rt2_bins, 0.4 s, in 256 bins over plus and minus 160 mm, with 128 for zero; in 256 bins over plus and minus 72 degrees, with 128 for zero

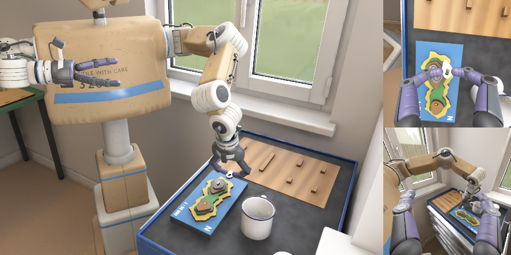R 280 -8 393, 12 99 -7, 99 -12 -8, 126, tips 0 -74 146, 0 74 147. L 425 279 76, -20 22 -95, 73 69 1, 14, tips 0 16 131, 0 -15 131. Base. Camera 1065 -91 649, -82 31 -49, 36 93 0

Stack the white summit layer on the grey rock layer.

0 128 128 128 128 128 128 0 128 128 128 128 128 128 122 105 119 128 128 142 254 128 128 128 128 128 128 128 128 128
